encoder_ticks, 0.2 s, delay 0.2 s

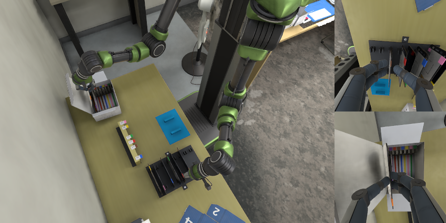R joints -6 25 90 -19 -76 -168, 671 -220 995, 1 -17 -98, -98 19 -5, 0, tips 0 -8 145, 12 6 146, -12 6 147. L joints 40 4 108 36 -90 144, 450 416 927, -3 -23 -97, 99 -13 0, 13, tips 0 16 146, 12 -14 147, -12 -14 147. Torso joints 682. Base. Camera 673 537 1963, -25 -38 -89, -84 55 0
1982,2333,3075,1829,1186,132,0,0,-8,145,12,6,146,-12,6,147,2502,2095,3274,2462,1028,3690,13,0,16,146,12,-14,147,-12,-14,147,682,0,0,2048

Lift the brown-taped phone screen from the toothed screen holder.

1982,2311,3019,1821,1259,159,0,0,11,135,12,-10,138,-12,-11,138,2503,2081,3247,2461,1070,3664,13,0,15,146,12,-14,147,-12,-14,147,682,0,0,2048
